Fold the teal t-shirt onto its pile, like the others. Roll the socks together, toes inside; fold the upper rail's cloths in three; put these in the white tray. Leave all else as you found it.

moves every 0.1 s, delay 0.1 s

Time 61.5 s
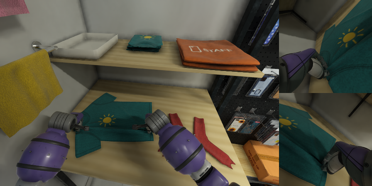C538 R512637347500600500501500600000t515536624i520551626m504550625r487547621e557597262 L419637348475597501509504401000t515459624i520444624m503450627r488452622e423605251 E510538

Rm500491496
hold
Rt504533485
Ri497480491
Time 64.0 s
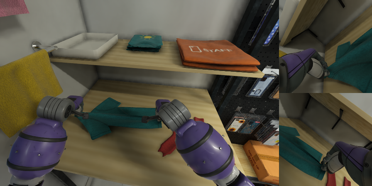C538 R523606343501598521505479598000t515536625i522550625m504549626r487547621e569595259 L429606349477595520505521402000t517459624i520444624m506449627r488452622e424604255 E510538

R508479497504501500500e509495502 L508480501504501500500
R507485498503501500500 L506485500
R504492499 L504492500501500499500
L502496500
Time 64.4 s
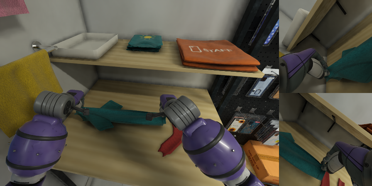C538 R526599342502597526506474596000t514536625i522550625m504549626r487547621e572594259 L431599349478595524505525403000t517459624i520444624m506449627r488452622e424603257 E510538

hold
hold
hold
hold
hold
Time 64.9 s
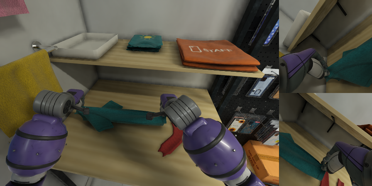C538 R526599342502597526506474596000t514536625i522550625m504549626r487547621e572594260 L432599349478595524505526403000t517459624i520444624m506449627r488452622e425603257 E510538

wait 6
R502494499502500500500 L501494501502501500500
R503488498504501500500 L502488501504501500500
R504481497506502499500 L504481501507501500500
R505476496508502499500 L505476502508501499500
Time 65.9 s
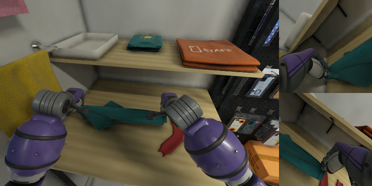C538 R526596342502596528506472596000t514536625i522550625m504549626r487547621e572594259 L432597350479594527504528404000t517459624i520444624m506449627r488452622e425603257 E510538

R506474496508502499500 L506473502509502499500
R506474497508502499500 L506473502509502499500
R506473497509502499500 L506473502509502499500
R505473497509501499500 L505473502508501499500
